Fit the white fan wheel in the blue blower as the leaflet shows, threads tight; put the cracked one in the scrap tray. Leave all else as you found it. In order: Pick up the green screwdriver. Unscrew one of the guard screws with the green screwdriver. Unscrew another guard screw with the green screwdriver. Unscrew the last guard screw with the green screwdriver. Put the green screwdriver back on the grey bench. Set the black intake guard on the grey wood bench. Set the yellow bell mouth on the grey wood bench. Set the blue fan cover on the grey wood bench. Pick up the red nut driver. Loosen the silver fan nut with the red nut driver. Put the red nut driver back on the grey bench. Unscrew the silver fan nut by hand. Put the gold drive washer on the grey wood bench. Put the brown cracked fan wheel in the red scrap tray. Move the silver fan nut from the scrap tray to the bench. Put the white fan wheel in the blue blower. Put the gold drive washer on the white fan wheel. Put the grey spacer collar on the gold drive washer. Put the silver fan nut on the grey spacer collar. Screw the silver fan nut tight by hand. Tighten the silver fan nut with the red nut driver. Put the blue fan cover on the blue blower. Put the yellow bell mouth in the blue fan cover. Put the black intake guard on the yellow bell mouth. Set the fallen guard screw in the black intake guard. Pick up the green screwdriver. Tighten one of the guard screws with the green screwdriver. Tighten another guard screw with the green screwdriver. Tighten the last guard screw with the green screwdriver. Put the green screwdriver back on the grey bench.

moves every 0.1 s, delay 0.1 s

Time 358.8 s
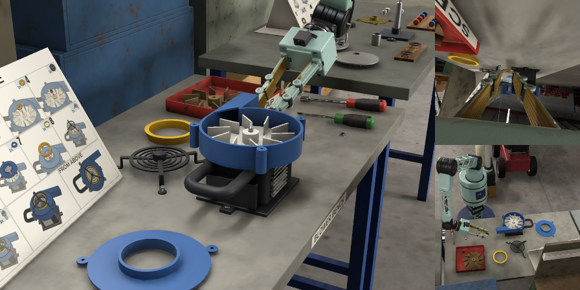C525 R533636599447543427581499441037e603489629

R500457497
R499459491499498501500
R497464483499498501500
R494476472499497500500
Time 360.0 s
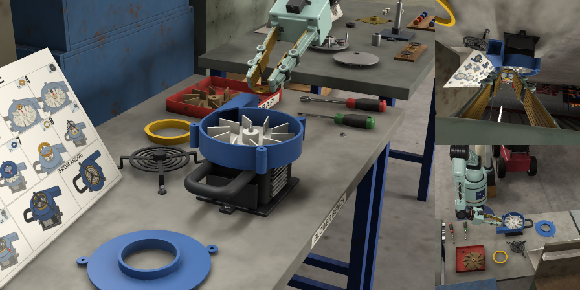C525 R526612566454543422586500449037e599467602

R491501458499497500500
R491500459499497500500
R492501461
R493501467500498501500
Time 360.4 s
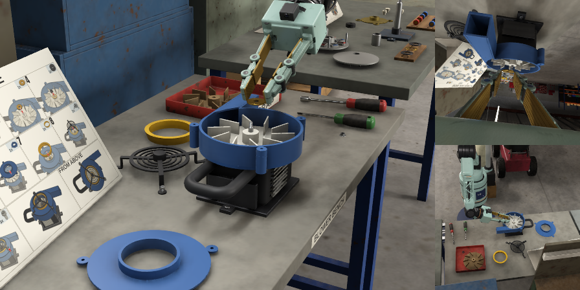C525 R521612549457543420588499452037e592466592

R495503475
R496505482
R497507486
R498505492
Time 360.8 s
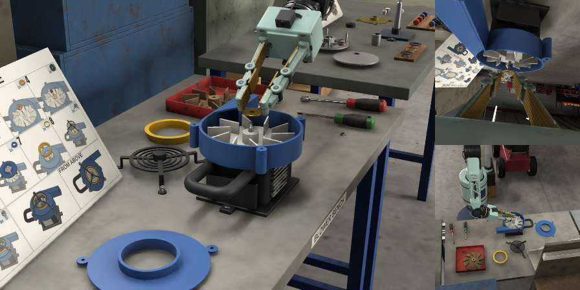C525 R519614537459542419589500454037e587467585

hold
hold
hold
hold
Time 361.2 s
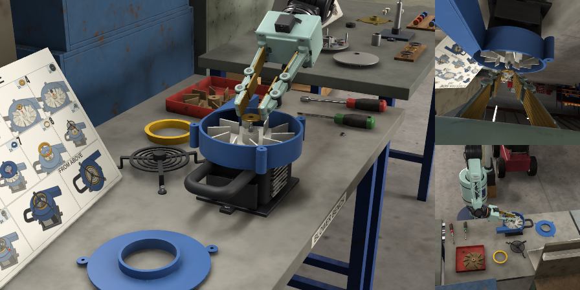C525 R518615535458542420589500454037e586467584

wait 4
R501501501
hold
R501503501
R500505500
R500506500
